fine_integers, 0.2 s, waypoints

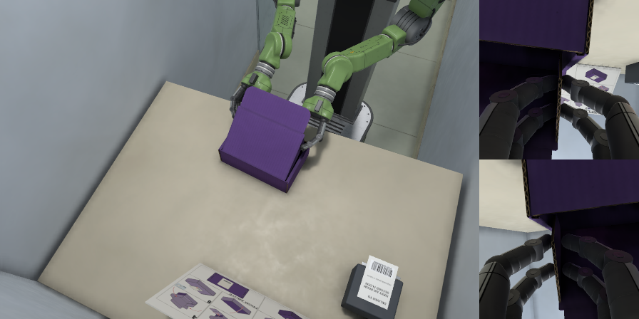R 546 -114 120, 91 -3 -41, 7 99 8, 7, tips 18 -12 148, 18 11 146, -18 11 147, -18 -11 147. L 546 99 122, 91 3 -41, -7 99 -8, 0, tips 19 7 146, 18 -7 146, -18 -8 146, -18 6 146. Base. Camera 1069 280 1080, -36 -29 -88, -52 85 -7
54595,-11359,12037,1229,19894,382,719,1834,-1241,14762,1842,1078,14641,-1842,1099,14663,-1842,-1090,14656,54551,9875,12198,-1232,19873,-372,0,1854,705,14616,1842,-670,14583,-1842,-770,14624,-1842,606,14633,0,0,0

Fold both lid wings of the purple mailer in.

54596,-11333,12031,1229,19893,384,2615,1834,-2341,14562,1842,1922,14647,-1842,1968,14667,-1842,-1990,14656,54559,9890,12040,-1221,19881,-361,0,1865,-345,14118,1842,697,13904,-1842,775,13864,-1842,-873,13878,7,-6,2
